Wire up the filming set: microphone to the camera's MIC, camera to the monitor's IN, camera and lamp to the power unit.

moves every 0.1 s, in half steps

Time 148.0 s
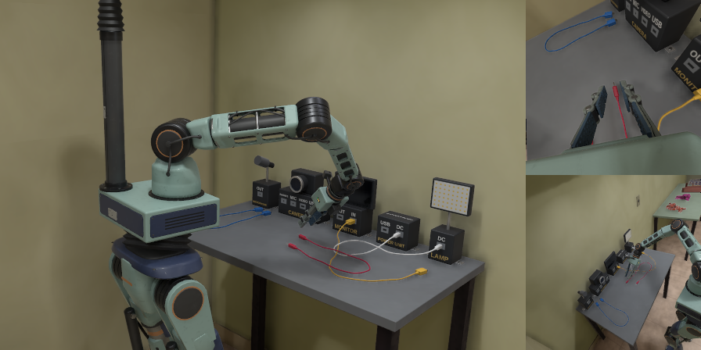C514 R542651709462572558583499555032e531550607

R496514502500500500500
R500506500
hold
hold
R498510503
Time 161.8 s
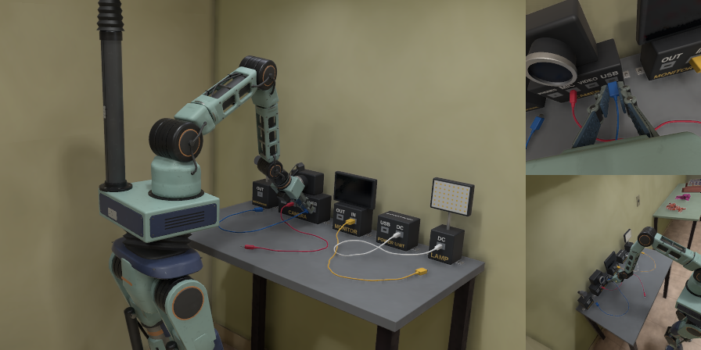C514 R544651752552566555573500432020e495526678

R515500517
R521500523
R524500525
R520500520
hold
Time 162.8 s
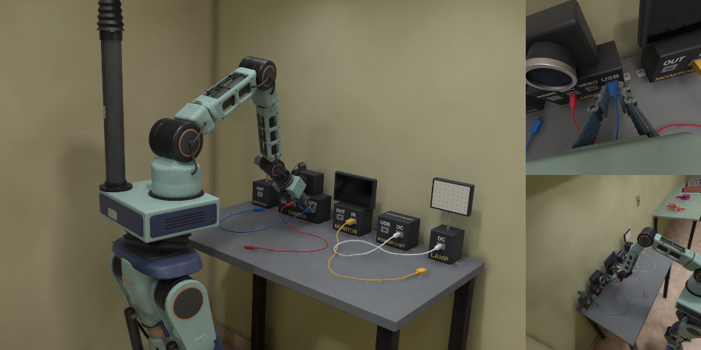C514 R545651753551566554573499432020e495526679

hold
R502500501503500499520
hold
hold
R500500500
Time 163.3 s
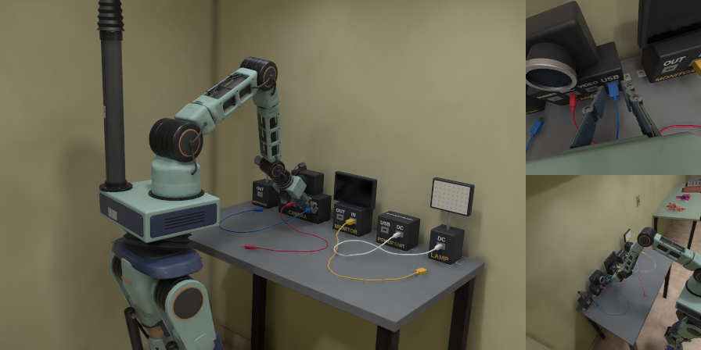C514 R545651754551566555573500432040e496527678

R498496499
R487482491
R472466489500502500500
R452454497500506500500
R436452510498512499500
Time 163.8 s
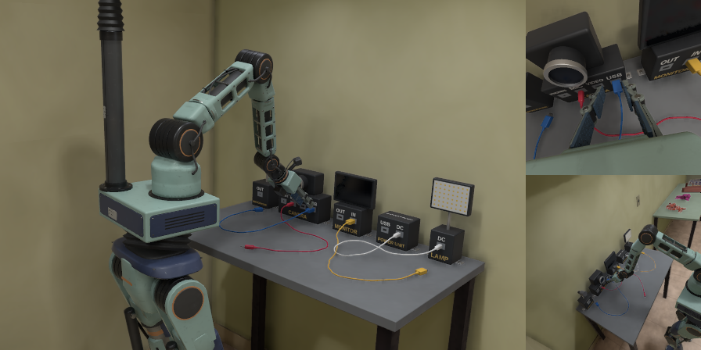C514 R539644752552565555572500430040e490520678

R429462528498516499500
R426474543499520502500
R431486550499520502500e416502543
R435494555500518500500e429514539
R436502561500516500500e435526541
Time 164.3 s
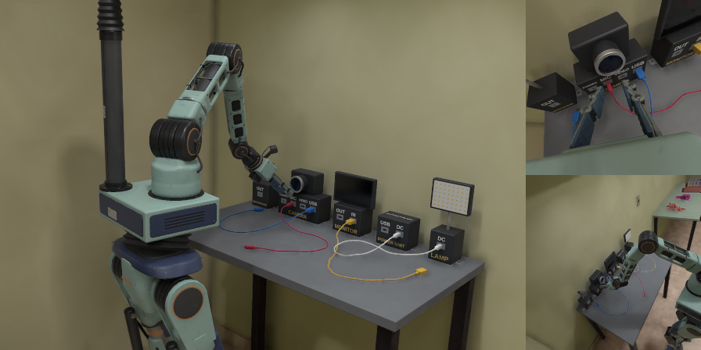C514 R520638763560566545560500420040e468517688

R435506565500516500500e445534540
R433512569500518500500e455546540
R433518569500520500500
R437528566500520500500
R441536564500520500500
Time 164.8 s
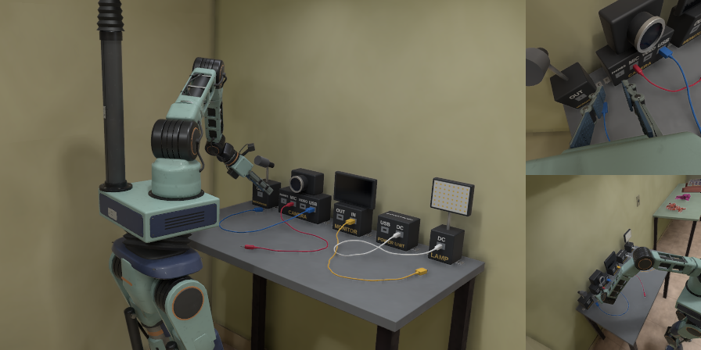C514 R502642781567566534545500411040e456531699

R454542549500516500500
R468542534502510501500
R486532517502504501500
R493524507
R498512503
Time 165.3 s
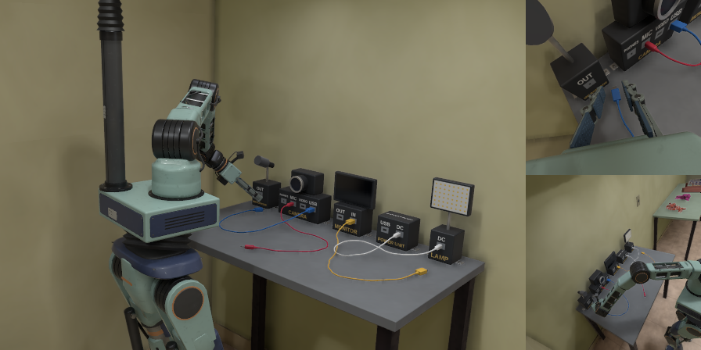C514 R495652789569567527537500407040e452547705

hold
hold
hold
hold
R502510501500502500500
R506524502
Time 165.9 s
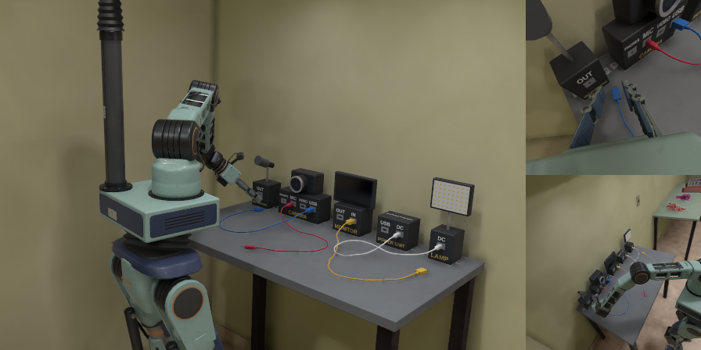C514 R495653790569567528537500407040e452548705

R506540502500504500500
R506546502
R502536501
R500522500
R500510500
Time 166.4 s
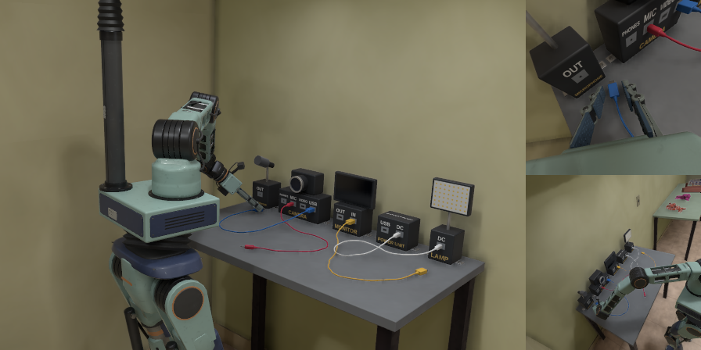C514 R496662790570567526535500406040e452557706

R500508500
hold
hold
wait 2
R500502500500500500490
R500502500500500500490
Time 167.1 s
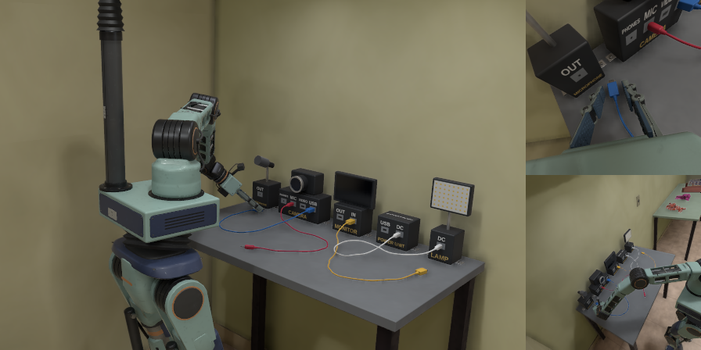C514 R496663790570567526535500406039e452558706

R500502500500500500462
hold
hold
hold
hold
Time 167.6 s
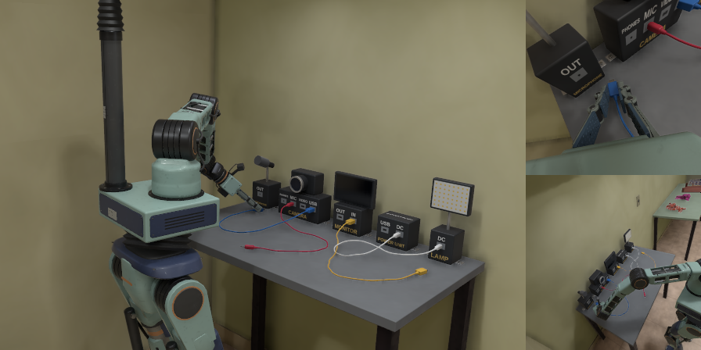C514 R496663790570567526535500406020e452558706

hold
R497490493
R493472481
R496452462
R510444437500498500500
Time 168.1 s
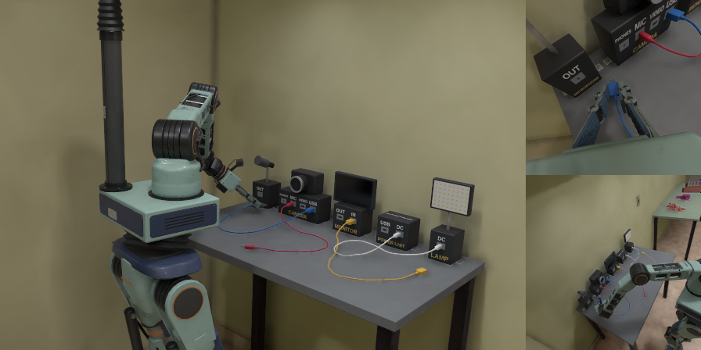C514 R495656784569567527536501407020e452549705

R530448422500494500500
R544458414500492500500
R554468414498490499500e513422466
R559478417497490501500
R567482417497490501500
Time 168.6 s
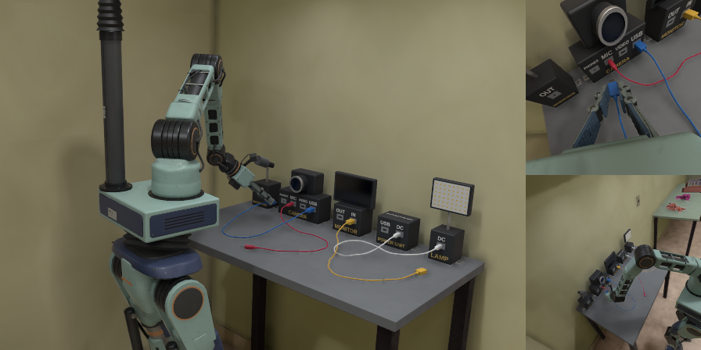C514 R509647761566567534545501411020e456525696

R567488420498490499500
R568492423500492500500
R571492422500492500500
R571494425500492500500
R572498427498492499500
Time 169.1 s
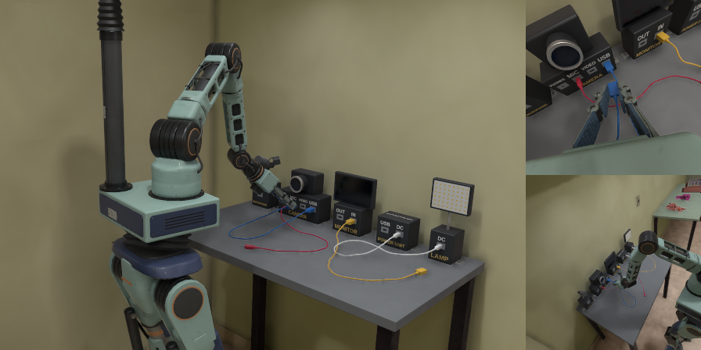C514 R528645740564566539552500415020e469516687

R574498427498492499500
R576500428500492500500
R576500428500490500500
R576502432500490500500
R577504431500490500500
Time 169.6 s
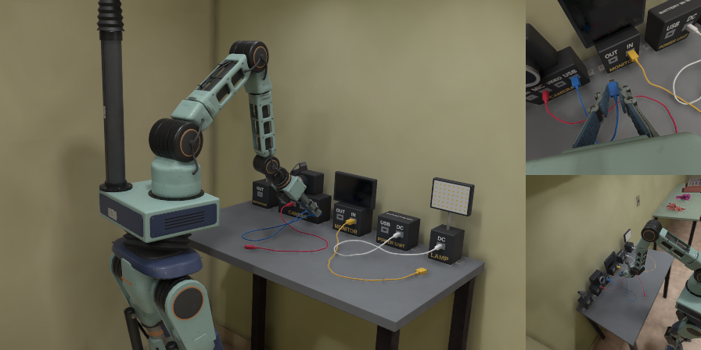C514 R549645721561566544559500419020e488514674

R578504432500490500500
R582506434500490500500
R581506439500490500500
R581508439500490500500
R583508440500488500500
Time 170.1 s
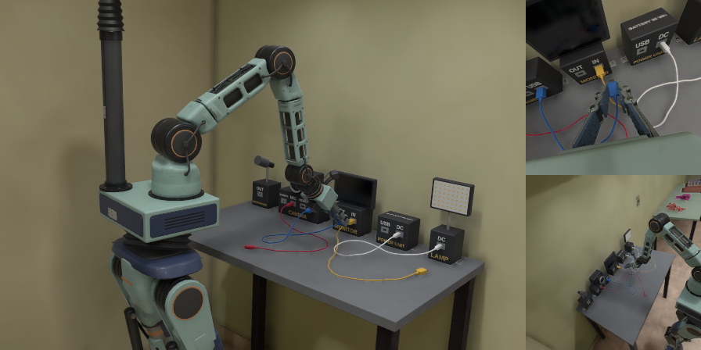C514 R571646703556566549566499425020e507517656

R587510445500486500500
R590512451502486501500
R584514464502490501500
R573514476501494498500
R552512494499496497500
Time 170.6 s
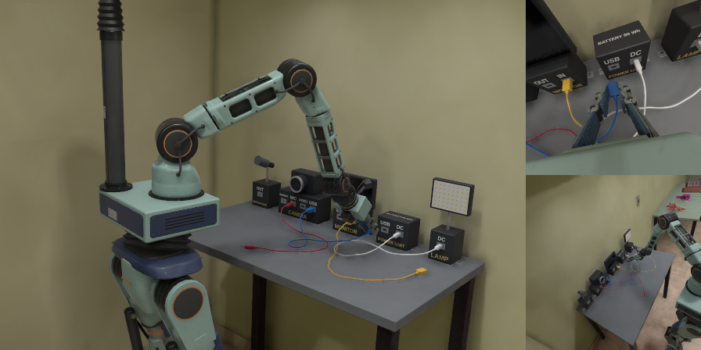C514 R593650693552566554573500431020e521526635

R534508506
R518504509
hold
hold
hold
hold
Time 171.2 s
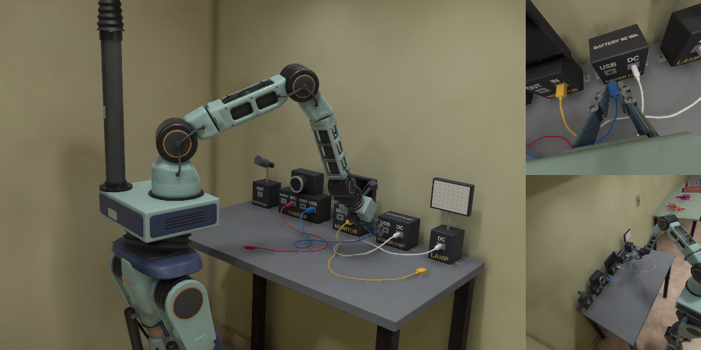C514 R596651694552566554573499432020e523529634

R509500508
R518500517500502500500
R517502518
R512500515
R509500511
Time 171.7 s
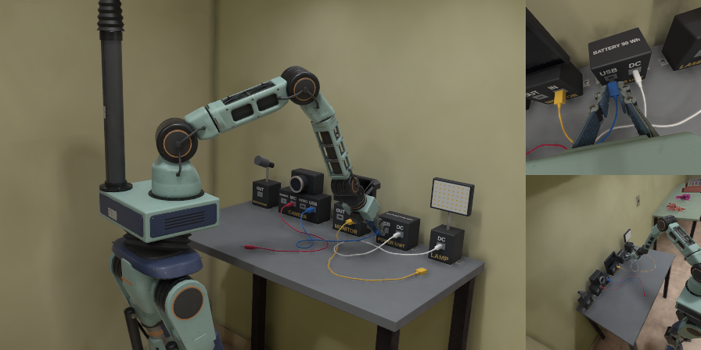C514 R600651698552566554572499431020e523531635

R509498511
R511500512
R517500518
R519500522
R524500525
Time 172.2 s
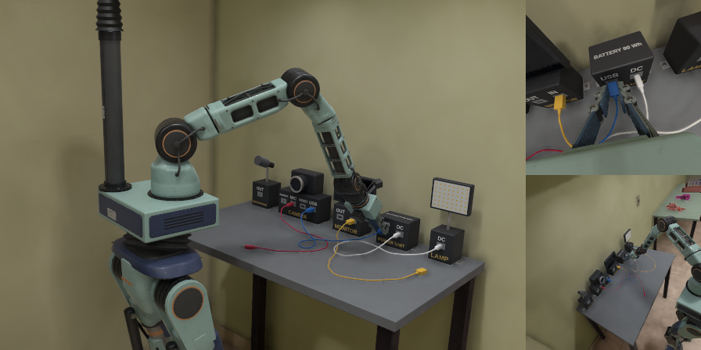C514 R602651700552567553572499431020e524532636

R521502523
hold
R515502514
R507500507
R504500505
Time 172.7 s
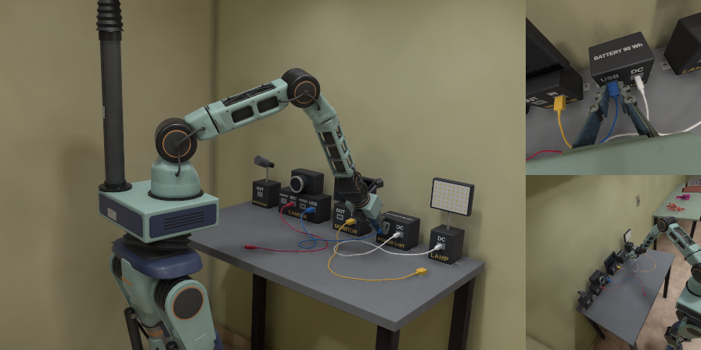C514 R602651700551567553573499431020e524532635

R501500503
R501500503
hold
hold
R501500503503500499520
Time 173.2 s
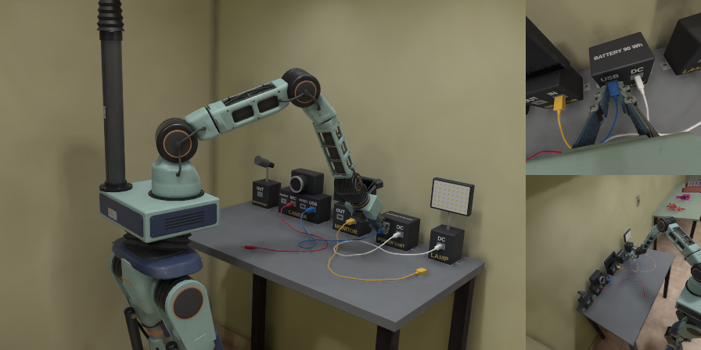C514 R602651700552567554573499431020e524532636

hold
hold
hold
hold
hold
R496492492
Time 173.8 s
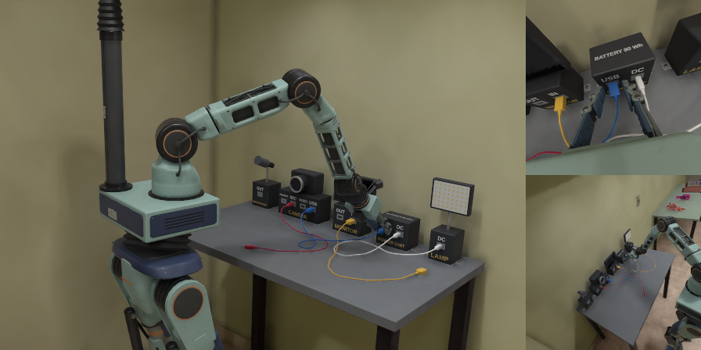C514 R602651700552566554573500431040e524533635

R487474480
R485458457500502500500
R491450434500506500500
R502456417499512502500
R514468409499514502500
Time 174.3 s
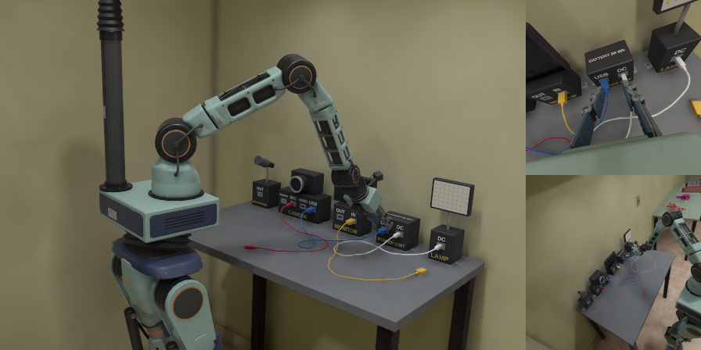C514 R600641687555566552569499428040e520521628

R527482408500516500500
R536494406500516500500
R542504408500516500500
R545512410500516500500
R546524413500518500500
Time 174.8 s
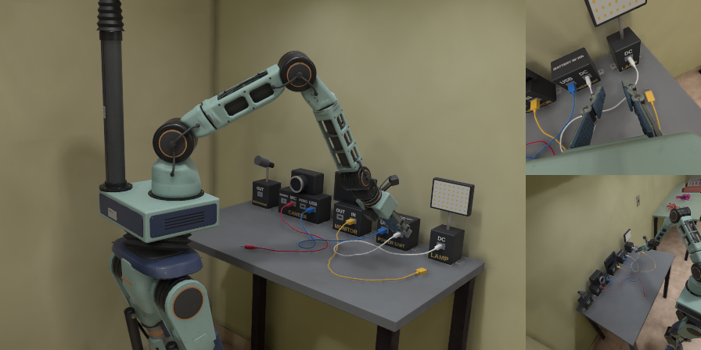C514 R610639662561566543558500418040e520521616

R546534415500518500500
R539540430500516500500
R528544447500512500500
R515540469498508499500
R507532486
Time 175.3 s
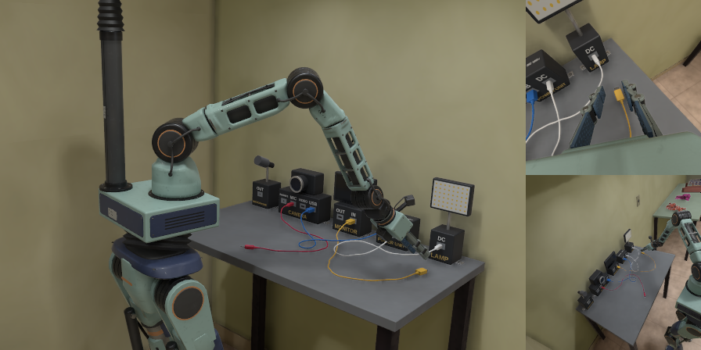C514 R619650645566566535547500412040e525530611

R502518497
hold
hold
R499502502
hold
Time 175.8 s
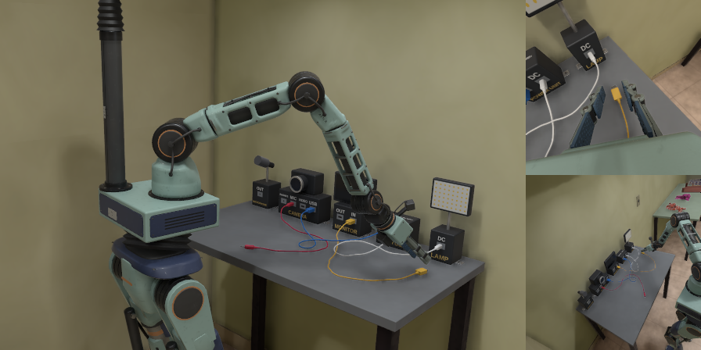C514 R619652644567566535547499412040e526532612

R500504500500498500500
R502510501500492500500
R504522501501486503500
R509536501502480501500
R507538500500482500500
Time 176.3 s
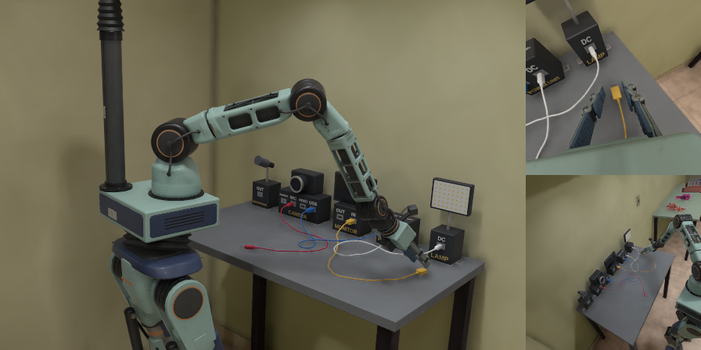C514 R620657645562567541555500416040e528539604

R503534499
R500522500
R497518501
R500510500
hold
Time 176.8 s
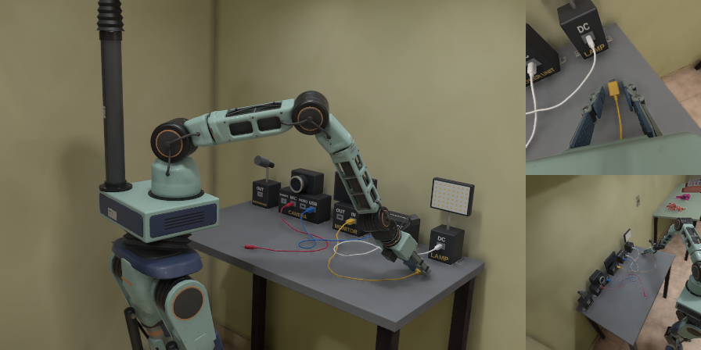C514 R620663644561566543558499419040e529545602

hold
R500504500500500500460
hold
hold
hold
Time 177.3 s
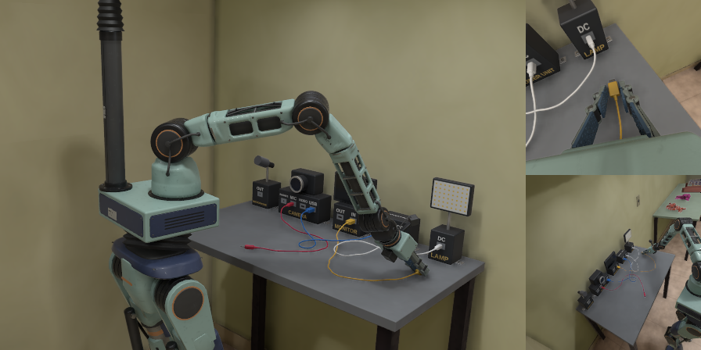C514 R620663644561566543558499419021e529545602

hold
hold
R498492503
R492470509
R479448525
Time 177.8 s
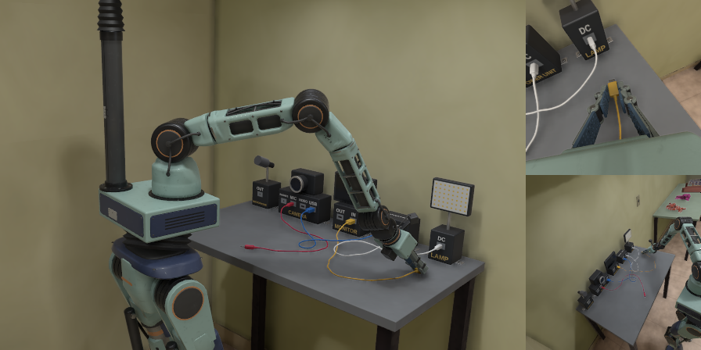C514 R620660645561566543558499419020e528542603

R457440544499498502500
R442448560500496500500
R432460570500494500500
R430474574500494500500
R429480575502494501500
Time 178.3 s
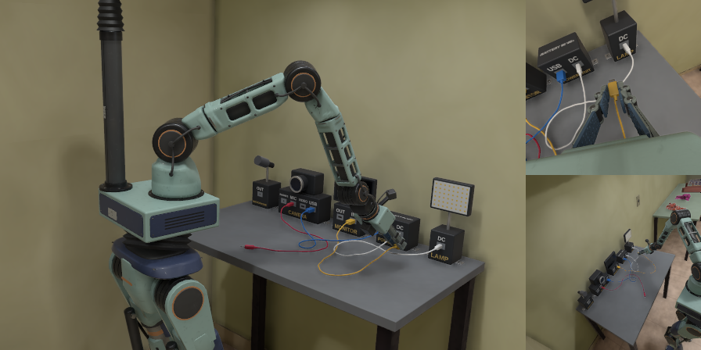C514 R604648661560566545561499421020e523525616

R427484574
R427488574500496500500
R427492574499494502500
R427494574
R427494574500496500500
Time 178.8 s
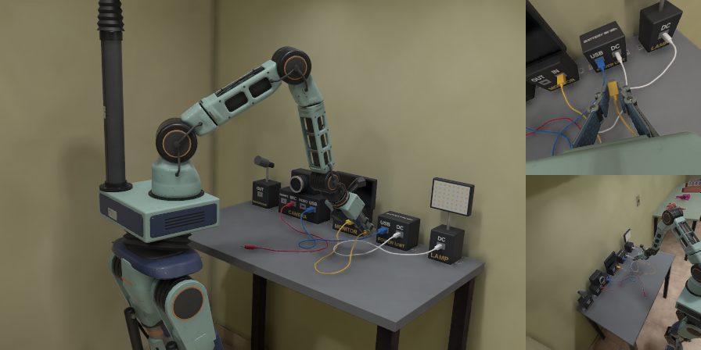C514 R584645681557567548564500423020e516517633

R429498575500496500500
R429498578500496500500
R428500577500496500500
R429502575500496500500
R431502576500496500500
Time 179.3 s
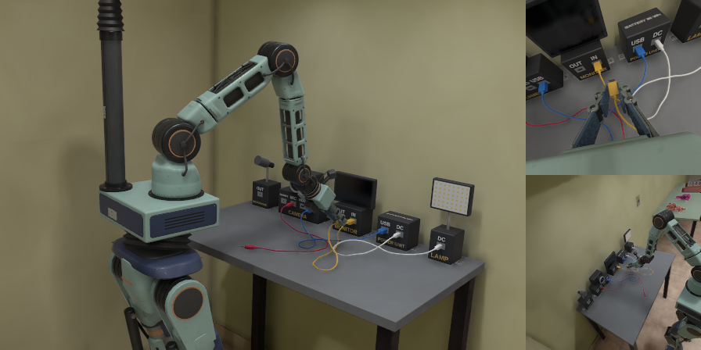C514 R564645702556567550567500425020e508514650

R434502579500494500500
R433504580
R432506582500496500500
R434506581500496500500
R436506582500494500500
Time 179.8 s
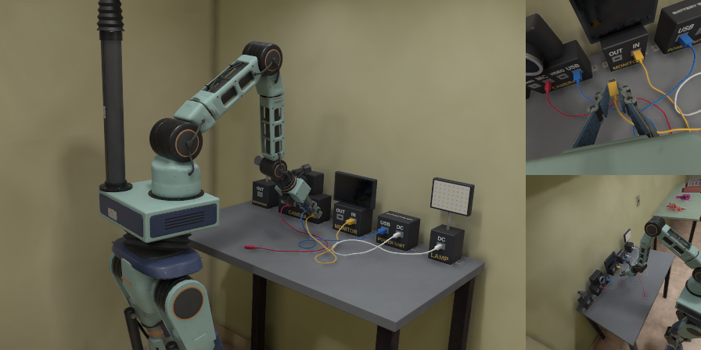C514 R545646724554567552569500428020e497515667

R438508584500494500500
R444510585502496501500
R448512590502494501500
R458514585
R476514573500496500500
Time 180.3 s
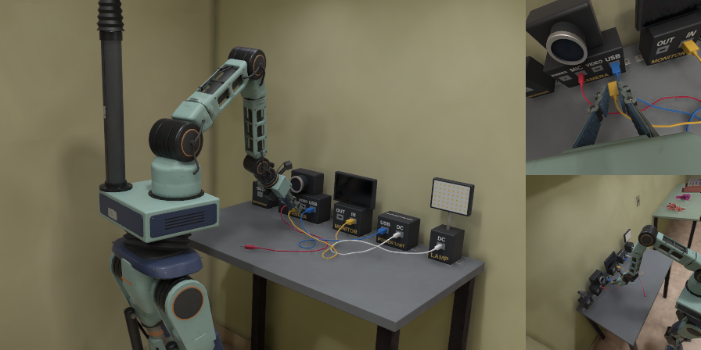C514 R531649747551567554573500431020e486520681

R493510555
R506508535
R507506519
hold
R502498501
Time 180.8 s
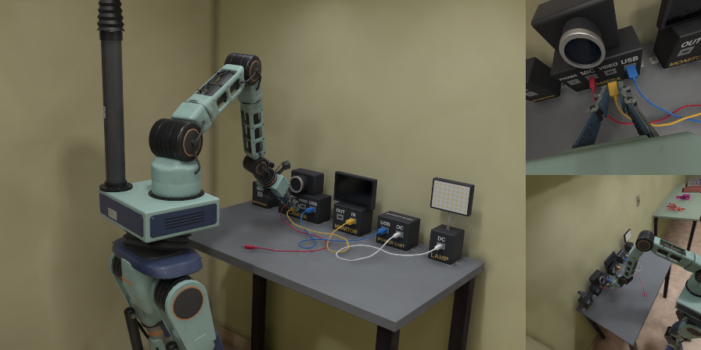C514 R531651756551567555573500432020e484524685

hold
hold
hold
R509500508
R517502518501502498500
